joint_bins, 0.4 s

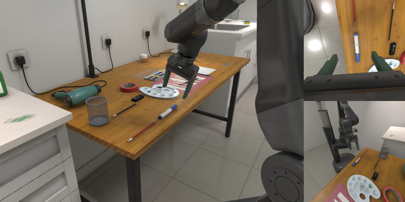R joints 75 31 84 10 51 55, 168 -527 131, 20 -20 -96, 68 -68 28, 85. Torso joints 326. Camera 391 257 457, -15 -90 -42, -99 17 -1

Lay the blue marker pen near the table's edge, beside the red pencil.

128 124 130 128 129 129 255 128
